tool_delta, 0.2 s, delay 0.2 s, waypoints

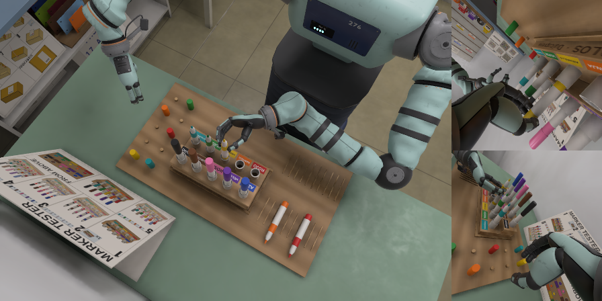R -243 742 436, 0 100 0, 23 0 -97, 30, tips 13 18 105, 18 61 106, 4 61 105. L -12 779 295, -55 1 -84, 84 -2 -55, 14, tips 12 -27 104, 18 -53 105, 4 -54 105. Base. Camera 922, -2 94 34, 100 2 0

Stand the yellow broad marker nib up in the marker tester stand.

R500500500500501500499t500501499i500499500m500500500 L508500500500500499486t500494498i500503499m500502499 B500500500
